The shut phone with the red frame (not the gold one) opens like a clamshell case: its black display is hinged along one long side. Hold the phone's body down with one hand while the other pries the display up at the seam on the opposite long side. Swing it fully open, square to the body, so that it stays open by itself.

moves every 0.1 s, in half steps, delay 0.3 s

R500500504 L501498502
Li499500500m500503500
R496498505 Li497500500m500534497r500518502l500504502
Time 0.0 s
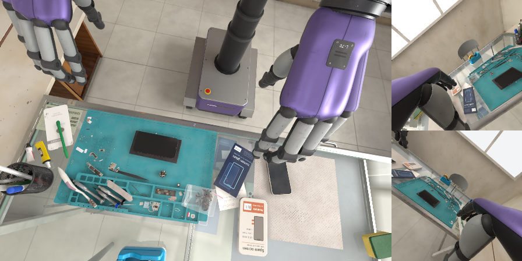C571 R434614346500600501486501401168t526481716i537682718m507683719r478684713l451681680e379557489 L555602295500600500515500599168t526519716i537318718m507317719r478316713l451319680e679554335

L500498504i493500500m501576474r501572489l503539511
Li492500499m503592433r503602448l510593492
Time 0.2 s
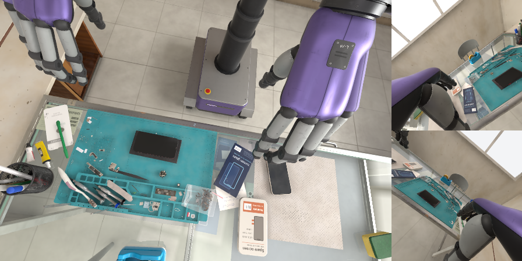C571 R434615346500600501486501401168t526481716i537682718m507683719r478684713l451681680e379558489 L555602294500600500515500599168t526519716i537318718m507317719r478316713l451319680e679554335

Li494500499m503563427r504582408l513603443
Lm503524451r504536428l508561421
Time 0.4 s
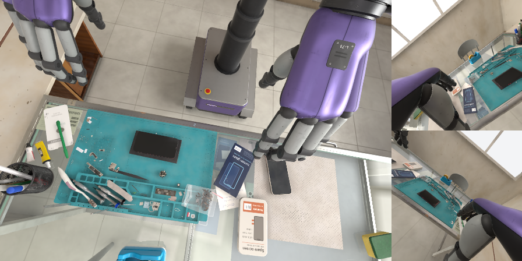C571 R433615346500600501486501401168t526481716i537682718m507683719r478684713l451681680e379558489 L555602294500600500515500599162t526519716i534318718m507342717r478331714l451324682e679554335

Lm501505482r501506468l502514442
Lm500501490l500499479
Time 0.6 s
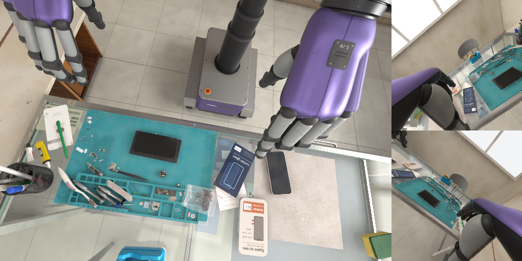C571 R434615346500600501486501401168t526481716i537682718m507683719r478684713l451681680e379558489 L555602295500600500514500599126t526519716i529320718m509413668r480414676l458397682e679554335

Lm500500492r500500496l501500496
Lm500500495l501500497
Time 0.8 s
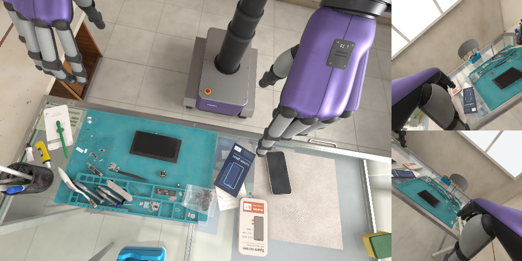C571 R433615346500600501486501401168t526481716i537682718m507683719r478684713l451681680e379558489 L555602295500600500514500599119t526519716i527324719m511423639r483431625l463434619e679554335

Ri499500500m500491500r500499500 Lr500500496
Ri495500500m500450492r500469501l501490505 Lr500500497l500499497
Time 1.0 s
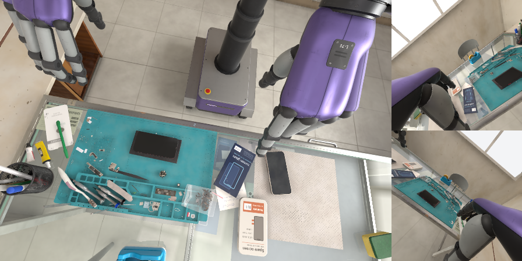C571 R433615346500600501486501401168t526481716i537682718m507683719r478684713l451681680e379558489 L555602295500600500514500599119t526519716i527324719m511424633r482431623l463433609e679554335

Ri492500499m502408457r501417481l505446510 Lr500499497
Ri492500499m503415426r504395429l511398479 Ll500499498
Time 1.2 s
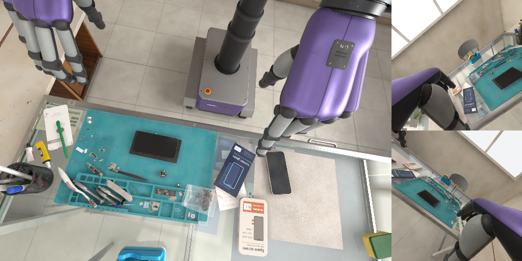C571 R433615346500600501486501401168t526481716i537682718m507683719r478684713l451681680e379558489 L555602295500600500515500599119t526519716i527324719m511424630r483431620l463433607e679555335

Ri496500500m501454427r503431414l511405430 Lr500499498
Ri497501500m501490463r502477433l507454419
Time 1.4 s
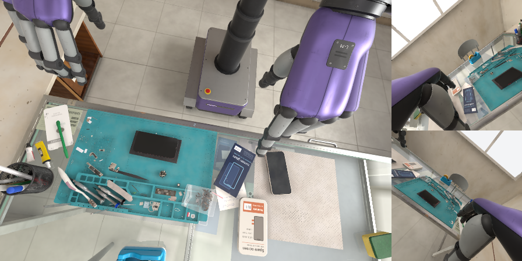C571 R433615346500600501486501401156t526482716i533682718m507645714r478660714l452672684e379558489 L555602295500600500515500599119t526519716i527324719m511424630r483431618l463432606e679555335

Rm501498485r501498473l501493456 Lr500499499
Rr501500491l500504487
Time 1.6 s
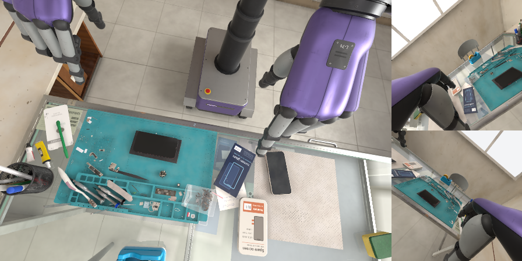C571 R433615346500600501486501401124t526481716i528682718m509582657r481577662l459590674e379558488 L555602295500600500515500599119t526519716i527324719m511424630r483431617l463432605e679555335

Rm501498496r501501497l501502495
R499500503t500506502i499494502 L498500501t500494502i499506500
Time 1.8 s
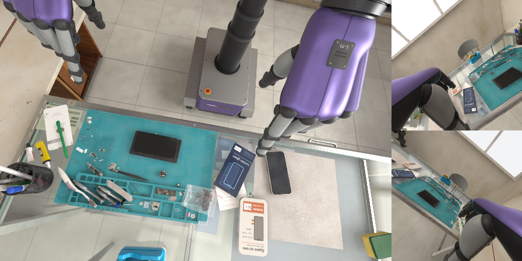C571 R433614346500600501486501401123t526481716i527683717m510578635r482570621l462566613e379558488 L555602295500600500515500599119t526519716i527324719m511424630r483430616l463432604e679555335

R502502496499500498500t500512502i499488502 L493504500499500503500t500489501i499511500
R504506488498500497500i500488501 L486512499500500504500t500486501
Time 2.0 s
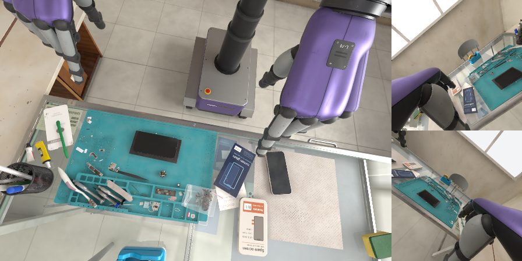C571 R433615346500600501486501401122t526481716i527681718m510577631r482570617l462568608e379558488 L555602295500600500515500599119t526519716i527324719m511424630r483430616l463432604e679555335

R506508480499500494500t500511500i500493499 L483518499500500504500t500488500i500503498
R510510475498500492500t500509499 L479520496500500507500t500489500i500507499
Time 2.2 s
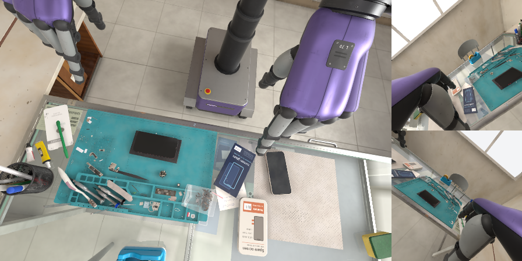C571 R434615346500600501486501401119t526482716i527679719m511576630r483570616l463569605e379559488 L555602294500600500515500599116t526518716i527327720m511424630r483430616l463432604e679555335

R513512471496502493500t500509500i500493499 L474522495498502508500t500488500i500511500
R515514467496502493500t500511500i500490500 L471526494499502510500t500488500i500511500
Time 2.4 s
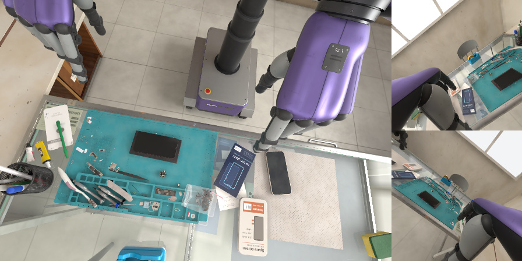C571 R435616344502600500486501401101t527493718i526665721m511576630r483571616l463569605e379562487 L553604294498600500515500599099t527505718i526336720m511424630r483430616l463432604e679556335

R517516463496500493500t500512500i500489500 L471530494499500510500t500489500i500511500
R515516460495500491500t500510500i500489500 L470532493499500510500t500489500i500511500
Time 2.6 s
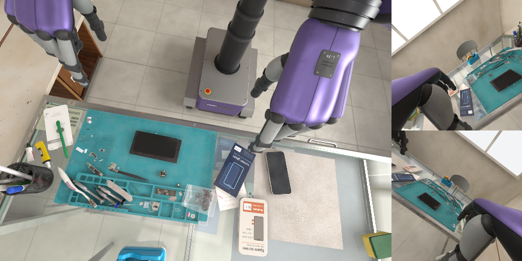C571 R436617340505600500486501401094t527500718i526664720m511576630r483571616l463569605e380566484 L550606293496600501515500599090t526498718i526340720m511424630r483430616l463432604e678558335

R518518461495502491500t500510500i500489500 L468532494499500510500t500490500i500511500
R516516462495502491500t500510500i500489500 L466530495498500513500t500490500i500505500e491532505
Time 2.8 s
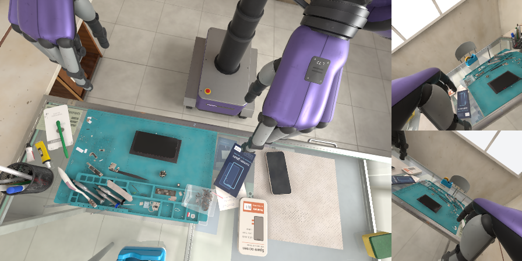C571 R438619336508600499486501401083t527507718i526656720m511576630r483571616l463569605e381572480 L546610293493600501516500599078t526490718i526348720m511424630r483430616l463432604e677561335

R518518461493502493500t500509500i500490500 L467530492498500513500t500492500i500505500
R516518462493502493500t500508500i500495500 L469530491498500513500t500498500
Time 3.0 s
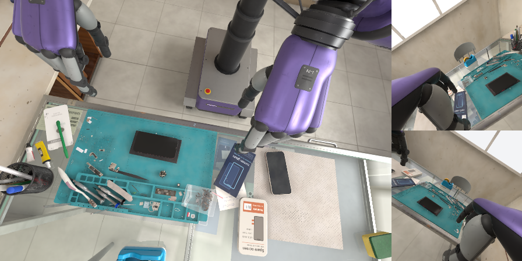C571 R440621332511599499486501401073t527513718i526649720m511576630r483571616l463569605e383577476 L543613291490600501516500599067t526483718i526356720m511424630r483430616l463432604e676564336

R517522463492502491500t500502500i500497500 L469534496498500513500t500502500i500501500
R517522463492502491500t500503500 L468532494498500513500t500497500i500504500m500500499r500500499l501500499
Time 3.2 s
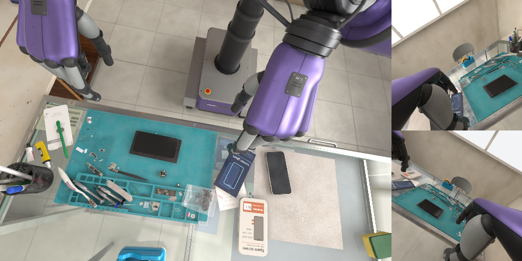C571 R442623327514599498485500401062t527520718i526642720m511576630r483571616l463569605e384582471 L539617290487599501516501599060t526477718i526359720m511424630r483430616l463432604e675566336

R516524465495502491500t500501500i500496500m500500499r500500499l500500499 L468532494497500511500t500499500i500501500m501500500r499500500l501500500
R516522462493502493500i500500499m499500500 L468532494497500511500t500497500i500504500m500500499r500500499
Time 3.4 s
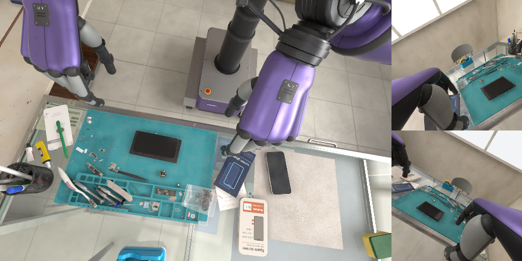C571 R444624324516599497485500401057t527524718i526638720m511576630r483571616l463569605e386586468 L536619290484599502516501599056t526475718i526361720m511424630r483430616l463432604e674569337

R515524463493502493500i500501500m500500501 L468532494498500513500i500499500m500500501r500500501
R514526466493502493500m500500501 L468532494498502513500t500499500
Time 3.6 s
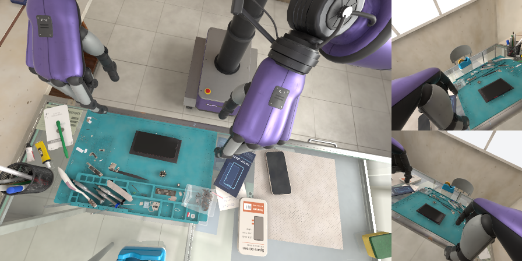C571 R447628318521598496485499401055t527526718i526637720m511576630r483571616l463569605e388590466 L531624288480598502516501599055t526475718i526363720m511424630r483430615l463432604e673572337

R514526466494502490500r500500501 L469530491498500513500e489532509
R515528467494502490500 L470532493497500511500
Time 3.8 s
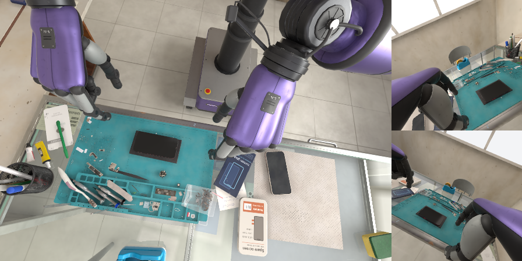C571 R449630314524597495485499401054t527526718i527636719m510576630r483570615l462569604e390593462 L527628287476597502517502599054t527474718i526364720m511424630r483430615l463432604e671575338

R516528465493502493500 L468532494497500511500
R514528466493504493500 L468532494498500513500
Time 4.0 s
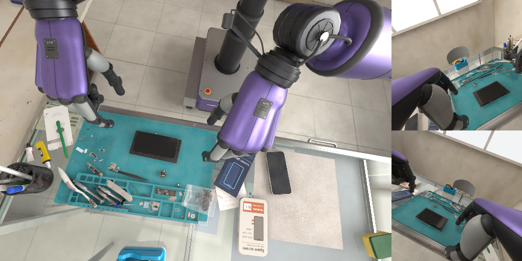C571 R450633309527596494485498401055t527526718i526638720m511576630r483570615l462569604e392597460 L523631286473596503518502598054t527473718i526363720m511424630r483430616l463432604e670579339

R515526467493504493500 L470530493498500513500
R513526471493504493500 L471530494497498511500
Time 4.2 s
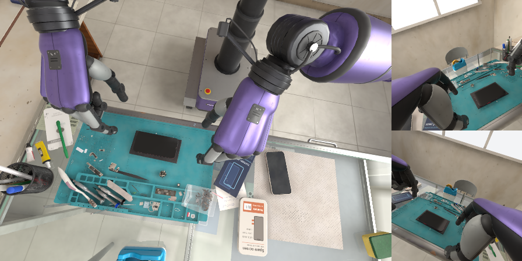C571 R452636305531595493485498401055t527526718i526638720m511576630r483570616l462569604e394600458 L520635286470595503518502598054t527473718i526363720m511424631r483430616l463432604e669581340

R511524472493502493500 L472524496497498511500
R509520476496502493500 L476522496497498511500
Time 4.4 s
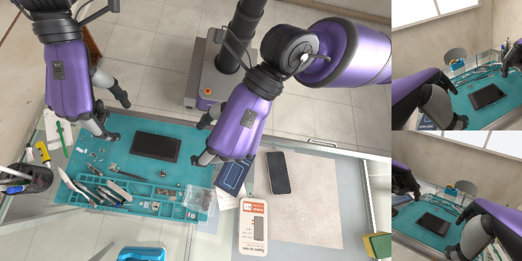C571 R454639301534594492484497401055t527526718i526638720m511576630r483570616l462569604e396603455 L516638284467594504518503598054t527473718i526363720m511424631r483430616l463432604e668584341

R509518480497504495500 L481518495496500509500e487520510
R508514483495504496500 L483516496497500507500
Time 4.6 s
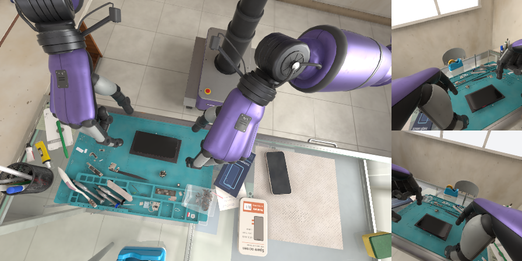C571 R456642297536593491484497401055t527526718i526638720m511576630r483570616l462569604e398606453 L512642284464593504518503598054t527473718i526363720m511424631r483430616l463432604e666587342

R507512489 L487512498499498506500
R502508492496502498500 L489508502499498506500
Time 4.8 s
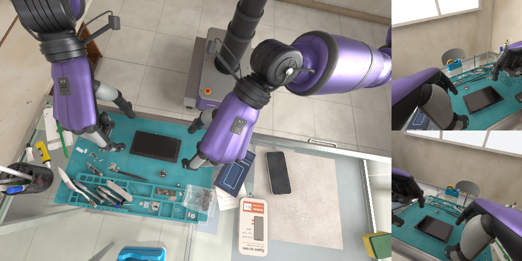C571 R457644295538592491484497401055t527526718i526638720m511576630r483570616l462569604e400608451 L510643283461592504518504598054t527473718i526363720m511424631r483430616l463432604e665590343

R501504497 L496502500
hold
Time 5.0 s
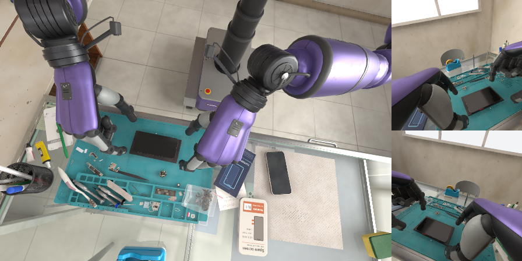C571 R458646292540591489483496402055t527526718i526638720m511576630r483570616l462569604e402610450 L508646282459591503518504598054t527473718i526363720m511424631r483430616l463432604e664591344

hold
hold
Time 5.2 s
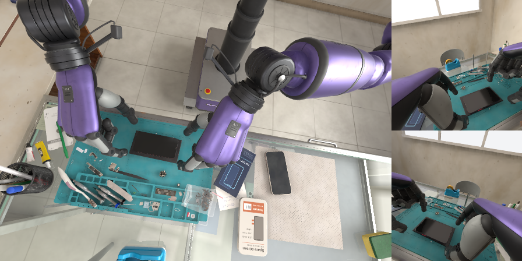C571 R459647291541591489483496402055t527526718i526638720m511576630r483570616l462569604e403611450 L507647282458591503518505598054t527473718i526363720m511424631r483430616l463432604e664592344

R498498501
hold
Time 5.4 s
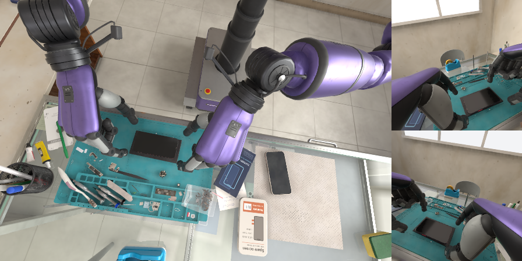C571 R459647291541590488482495402055t527526718i526638720m511576630r483570616l462569604e403611450 L507647282457590503518505598054t527473718i526363720m511424631r483430616l463432604e664592344

R499494503 L500498504
L501496506
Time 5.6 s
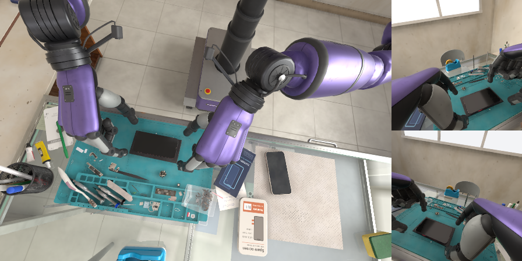C571 R459647291541590488482495402055t527526718i526638720m511576630r483570616l462569604e403611451 L507647282457590502518506598054t527473718i526363720m511424631r483430616l463432604e664593344

R498496504
hold
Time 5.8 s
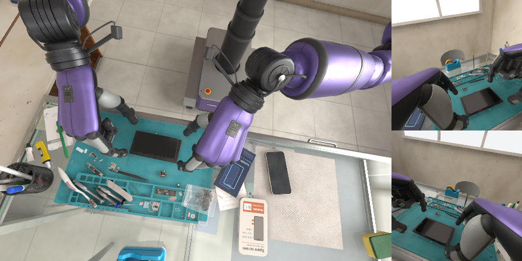C571 R459647291541590488482495402055t527526718i526638720m511576630r483570616l462569604e403611450 L507647282457590502517506598054t527473718i526363720m511424631r483430616l463432604e664593344

hold
R509498499 L486498504
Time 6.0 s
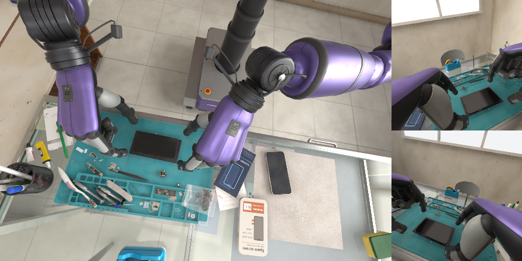C571 R459647291541590488482495402055t527526718i526638720m511576630r483570616l462569604e403611451 L507647282457590502517506598054t527473718i526363720m511424631r483430616l463432604e664593344

R517496497 L473496505502500499500
R525494494 L459496509
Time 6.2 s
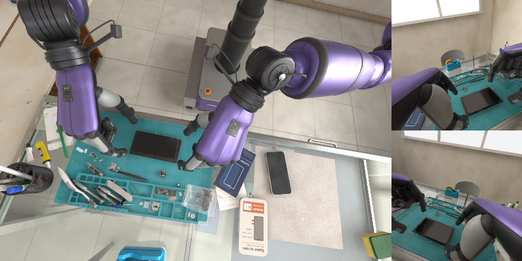C571 R458647291541590488482495402055t527526718i526638720m511576630r483570616l462569604e403611451 L507647282457590502517506598054t527473718i526363720m511424631r483430616l463432604e664593344

R529494494503498501500 L451494509e440490506
R534494493 L448494511500498500500e439486507
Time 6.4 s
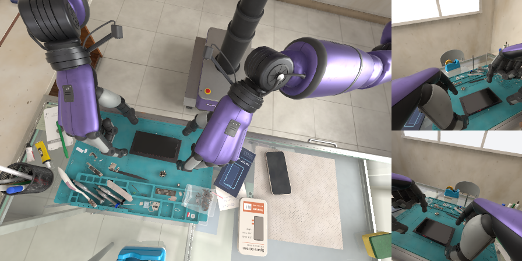C571 R460647291541590488482495402055t527526718i526638720m511576630r483570616l462569604e403611450 L505647283457590503518505598054t526473718i526363720m511424631r483430616l463432604e663593345

R533494492 L448492511500498500500e439476504
R531496493500500500500 L448494511e443464502
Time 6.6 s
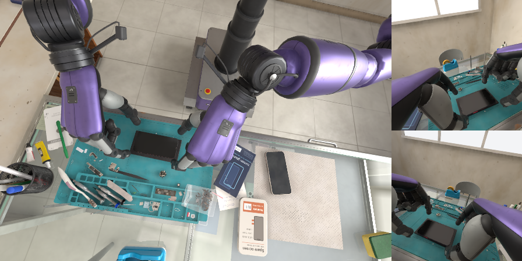C571 R462646290541590488482495402055t527526718i526638720m511576630r483570616l462569604e404612449 L500647283458591504518504598054t526473718i526363720m511424631r483430616l463432604e658592345

R532502495 L448496511500498500500e440454502
R523512495502498499500 L454504509e444460504
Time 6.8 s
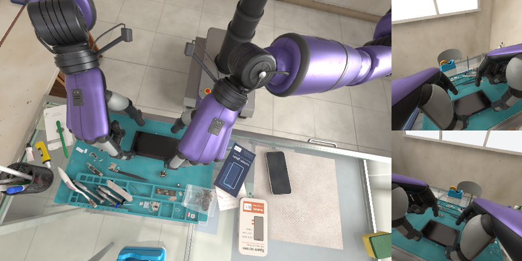C571 R466646289541591490483497402055t527526718i526638720m511576630r483570616l462569604e405613446 L495646284458591505517503598054t526473718i526363720m511424631r483430616l463432604e653590345

R512522497t500504500i500496500 L462514507t500496500i500505500e453472508
R504520500t500505500i500495500 L479520504498498501500t500495500e466492509
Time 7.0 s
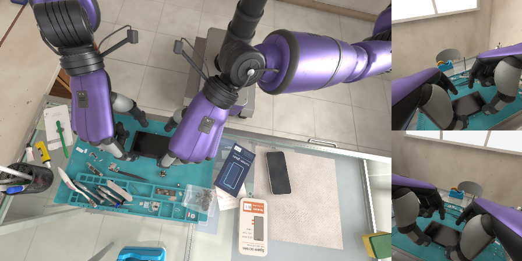C571 R469646288541591490483497402055t527526718i526638720m511576630r483570616l462569604e407613444 L489646285458591506518502598054t526473718i526363720m511424631r483430616l463432604e647586345

R501516502t500505500i500495500 L495520503t500495500i500505500e482508509
Rt500504500i500494500 L504510502t500496500i500506500
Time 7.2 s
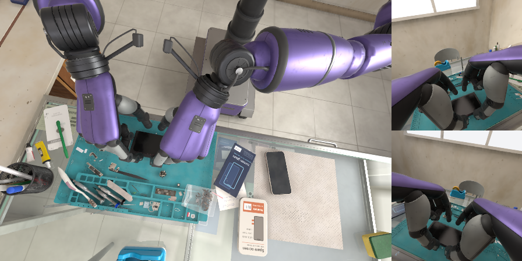C571 R471648288541591491484498401055t527526718i526637720m511576630r483570616l462569604e408614442 L484648286459591506517501598054t526473718i526363720m511424631r483430616l463432604e641581345

Rt499504500i499494500 L504502502499500503500t500496500i500506500
Rt499504500i499494500 Lt500496500i500506500
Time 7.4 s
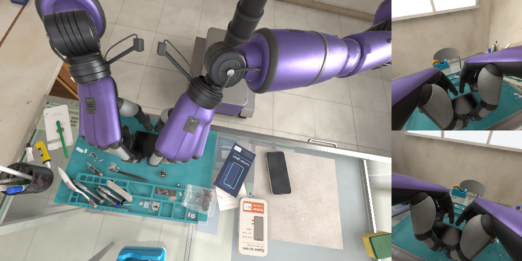C571 R472650287541591492484498401050t527529718i527634720m511576630r483570616l462569604e409615442 L482650286459591506517501599049t527470718i526366720m511424631r483430616l463432604e638578346

Rt500505500i500494500 Lt500495500i500506500
Rt500506500i500493500 Lt500494500i500506500
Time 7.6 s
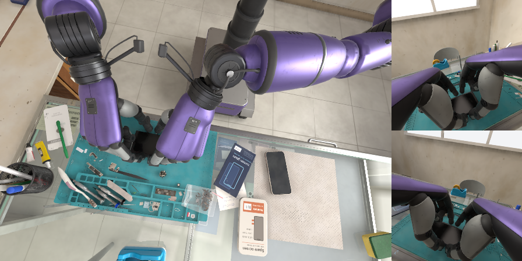C571 R472651287542591491484498401045t527532718i527630720m511576630r483570616l462569604e409616442 L482651286458591506517501599044t527467718i527370720m511424631r483430616l463432604e638579346

Rt500507500i500493500 Lt500493500i500506500
Rt500507500i500493500 Lt499493500i499506500
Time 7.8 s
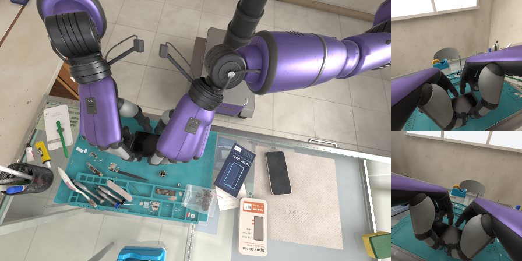C571 R472651287541591491484498401041t526535718i526627720m511576630r483570616l462569604e409616442 L482651286458591506517501599040t527465718i527374720m511424630r483430616l463432604e639579346

Rt500508499i500493499 Lt499493500i499506500
Rt500508499i500493499 Lt500493500i500507500
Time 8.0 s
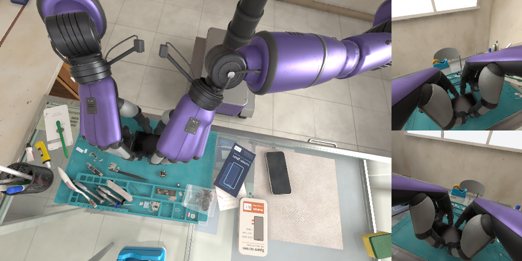C571 R472651287541591491484498401035t526538718i527623720m511576630r483570616l462569604e409616442 L482651286458591506517501599034t527461718i527377720m511424630r483430616l463432604e639579346

R501500502t500507500i500494500 Lt500494500i500503500
Ri499500500 Lt500494500i500502499
